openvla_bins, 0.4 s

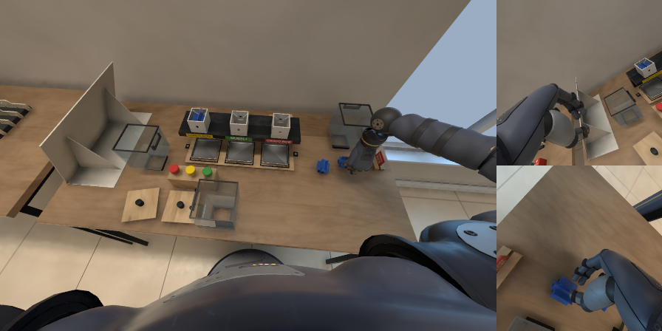R 403 -16 708, 6 3 100, -11 99 -2, 14, tips 15 32 124, 24 61 126, 6 62 125, -10 40 66, -21 39 60. L -460 -59 305, 0 29 96, 0 96 -29, 16, tips 15 -31 124, 24 -62 125, 7 -62 125, -9 -40 66, -21 -39 60. Base. Camera 1405, 0 -52 -85

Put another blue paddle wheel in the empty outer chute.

129 129 146 129 128 128 36 128 128 128 128 128 128 128 128 128 128 128 128 128 128 128 128 128 128 128 128 128 43 128 128 128 128 128 128 128 128 128 128 128 128 128 128 128 128 128 128
